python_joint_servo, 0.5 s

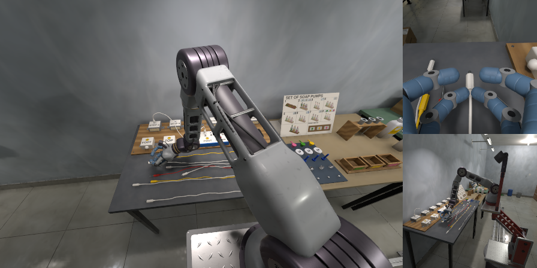R joints -22 61 109 105 57 -79, 675 403 77, -2 87 -50, 100 2 0, 22, tips 18 -19 131, 18 19 130, -18 9 146, -18 -9 145. Torso joints 517. Base. Head -6 45. Camera 231 182 692, 71 -7 -70, -10 -100 0
arm.servo_j([-0.383, 1.072, 1.896, 1.832, 0.997, -1.374])
arm.gripper.move(0.022)
arm.move_thumb(0.018, -0.019, 0.131)
arm.move_index(0.018, 0.019, 0.130)
arm.move_middle(-0.018, 0.009, 0.146)
arm.move_ring(-0.018, -0.009, 0.145)
torso.move(0.517)
base.move(0.000, 0.000, 0.000)
head.move(-0.100, 0.780)

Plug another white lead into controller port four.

arm.servo_j([-0.373, 1.008, 1.900, 1.664, 0.929, -1.334])
arm.move_index(0.018, 0.020, 0.131)
arm.move_middle(-0.018, -0.004, 0.140)
arm.move_ring(-0.018, 0.005, 0.139)
head.move(-0.101, 0.780)
